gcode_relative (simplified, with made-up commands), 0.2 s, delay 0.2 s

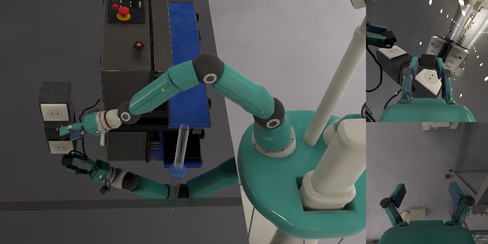R 524 -197 300, 0 0 -100, 0 100 0, 96. L 21 870 87, 4 85 -52, -24 52 82, 41. Camera -933 682 1380, 61 -12 -78, -7 -99 9

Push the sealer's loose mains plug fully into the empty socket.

T2 G91 G1 X3.8 Y6.7 Z2.0 A3.9 B2.2 C-5.1 S32.1
